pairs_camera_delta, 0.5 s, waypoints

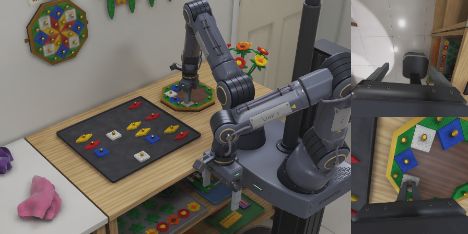R 55 -79 2213, -5 82 57, 46 -49 74, 11. L 124 212 1330, 0 83 55, -59 -45 67, 110. Base. Camera 1189, 0 -83 -55

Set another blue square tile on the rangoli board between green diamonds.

R: position x=+0 y=+1 z=+0 rotation rx=-0.1 ry=+0.0 rz=+0.0 grip=+20 | L: position x=+0 y=+0 z=+0 rotation rx=+0.0 ry=+0.0 rz=+0.1 | base forward=+0 left=+0 turn_left=+0.0
